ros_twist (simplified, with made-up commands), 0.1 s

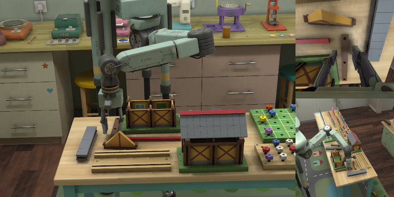R 561 -270 40, 0 0 -100, -43 -90 0, 44. Base. Camera 2012 -675 831, -85 32 -41, 37 93 -3

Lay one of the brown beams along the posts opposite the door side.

twist: {linear: {x: 0.002, y: 0.001, z: -0.050}, angular: {x: 0.00, y: 0.00, z: 0.00}}
gripper: {position: 0.029}
cmd_vel: {linear: {x: 0.000, y: 0.000}, angular: {z: 0.00}}
